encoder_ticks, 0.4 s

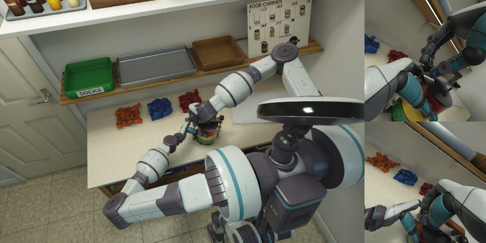R joints 111 13 -109 121 51 -86 115, 531 146 1021, 0 0 -100, 100 -2 0, 19, tips 22 37 153, 34 74 155, 9 78 155. L joints 29 59 -47 114 137 -14 -11, 526 89 935, -13 -96 -26, -99 14 0, 116, tips 21 10 153, 30 -127 154, 6 -125 155. Torso joints 531. Base. Camera -160 389 2036, 56 -14 -81, -27 -96 -2
3311,2195,813,3421,2633,1065,3362,19,22,37,153,34,74,155,9,78,155,2376,2717,1510,3348,3611,1888,1927,116,21,10,153,30,-127,154,6,-125,155,531,0,0,2048

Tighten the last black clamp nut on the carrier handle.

3292,2148,838,3378,2706,933,3519,4,23,61,145,32,62,150,8,65,149,2378,2719,1509,3349,3611,1890,1929,101,19,-15,157,29,-118,158,6,-112,156,530,0,0,2048
